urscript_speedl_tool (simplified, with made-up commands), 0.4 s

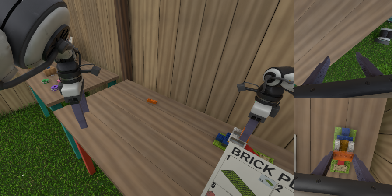R 416 444 400, 0 100 0, 68 0 73, 62. L -252 374 422, 0 100 0, 28 0 -96, 86. Base. Camera 552, 0 55 83, 100 0 0

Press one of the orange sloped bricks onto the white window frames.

right: speedl(in_tool([0.000, 0.000, -0.025, 0.01, -0.01, 0.01]), a=5)
right: rq_move(103)
left: speedl(in_tool([0.000, 0.000, 0.000, 0.00, 0.00, 0.00]), a=5)
left: rq_move(83)
set_base([0.000, 0.000, 0.000])
